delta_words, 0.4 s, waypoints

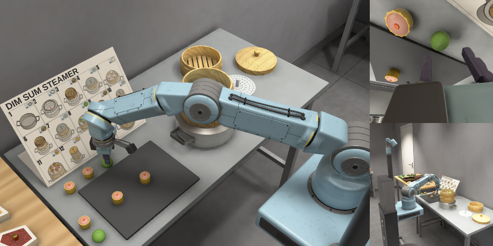R -245 1034 872, 0 100 0, 8 0 100, 55. Base. Camera 1085, 0 70 71, 100 -1 0

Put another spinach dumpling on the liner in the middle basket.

R left 13 down 34 tipaway 0 B500500500
